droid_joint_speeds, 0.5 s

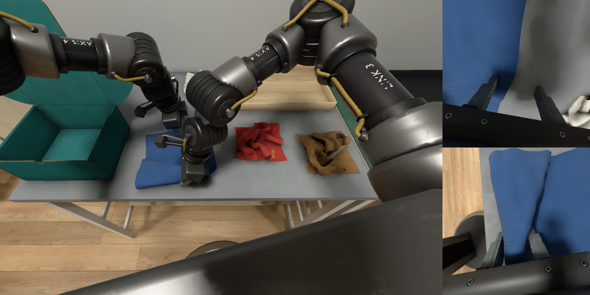R joints 98 8 -107 123 -53 -12 117, 381 32 19, 4 37 -93, 99 -10 0, 38. L joints 104 3 -118 86 -55 6 77, 579 16 22, 18 -13 -98, 97 -13 19, 66. Torso joints 628. Base. Head -14 55. Camera 120 -17 513, 56 -14 -82, -24 -97 0

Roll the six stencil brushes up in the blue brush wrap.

[0.00, -0.01, 0.00, 0.02, -0.01, -0.01, 0.03, 0.66, 0.00, 0.00, 0.00, 0.00, 0.00, 0.00, 0.00, 0.40, 0.000, 0.000, 0.000, 0.000, 0.00, 0.00]
